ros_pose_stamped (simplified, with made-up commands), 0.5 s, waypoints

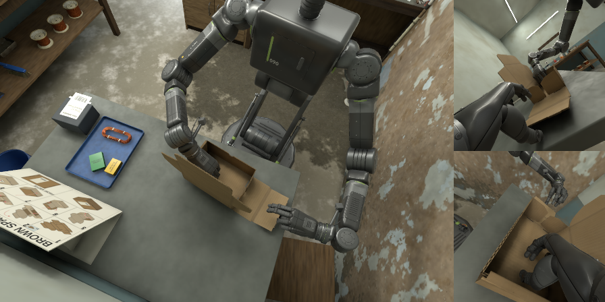R 474 -66 17, -1 0 -100, 5 100 0, 27, tips 16 24 124, 23 66 125, 6 67 125, -10 41 65, -21 39 58. L 490 240 44, 11 -67 -73, -12 72 -68, 73, tips 15 -3 125, 24 -91 126, 6 -91 125, -10 -41 66, -21 -39 59. Base. Camera 724 132 900, -37 -19 -91, -53 85 4
right_pose: {position: {x: 0.4737, y: -0.0662, z: 0.0169}, orientation: {x: -0.025, y: -1.000, z: 0.001, w: 0.006}}
right_gripper: {position: 0.0269}
right_thumb: {thumb_x: 0.0163, thumb_y: 0.0244, thumb_z: 0.1239}
right_index: {index_x: 0.0229, index_y: 0.0656, index_z: 0.1248}
right_middle: {middle_x: 0.0061, middle_y: 0.0668, middle_z: 0.1246}
right_ring: {ring_x: -0.0099, ring_y: 0.0408, ring_z: 0.0646}
right_little: {little_x: -0.0214, little_y: 0.0393, little_z: 0.0583}
left_pose: {position: {x: 0.4896, y: 0.2401, z: 0.0439}, orientation: {x: -0.078, y: 0.928, z: -0.364, w: 0.029}}
left_gripper: {position: 0.0732}
left_thumb: {thumb_x: 0.0147, thumb_y: -0.0031, thumb_z: 0.1247}
left_index: {index_x: 0.0240, index_y: -0.0915, index_z: 0.1256}
left_middle: {middle_x: 0.0061, middle_y: -0.0912, middle_z: 0.1254}
left_ring: {ring_x: -0.0096, ring_y: -0.0405, ring_z: 0.0662}
left_little: {little_x: -0.0211, little_y: -0.0392, little_z: 0.0593}
base: {forward: 0.0000, left: 0.0000, turn_left: 0.000}

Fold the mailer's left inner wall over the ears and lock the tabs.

right_pose: {position: {x: 0.4716, y: -0.0664, z: 0.0051}, orientation: {x: -0.023, y: -1.000, z: -0.001, w: 0.008}}
right_gripper: {position: 0.0278}
right_thumb: {thumb_x: 0.0154, thumb_y: 0.0253, thumb_z: 0.1248}
right_index: {index_x: 0.0232, index_y: 0.0683, index_z: 0.1255}
right_middle: {middle_x: 0.0062, middle_y: 0.0686, middle_z: 0.1254}
right_ring: {ring_x: -0.0099, ring_y: 0.0408, ring_z: 0.0647}
right_little: {little_x: -0.0215, little_y: 0.0395, little_z: 0.0583}
left_pose: {position: {x: 0.4894, y: 0.1982, z: 0.0792}, orientation: {x: -0.078, y: 0.927, z: -0.366, w: 0.028}}
left_gripper: {position: 0.0741}
left_thumb: {thumb_x: 0.0154, thumb_y: -0.0022, thumb_z: 0.1249}
left_index: {index_x: 0.0240, index_y: -0.0916, index_z: 0.1256}
left_middle: {middle_x: 0.0061, middle_y: -0.0914, middle_z: 0.1254}
left_ring: {ring_x: -0.0096, ring_y: -0.0405, ring_z: 0.0663}
left_little: {little_x: -0.0209, little_y: -0.0387, little_z: 0.0593}
base: {forward: 0.0001, left: 0.0000, turn_left: 0.000}
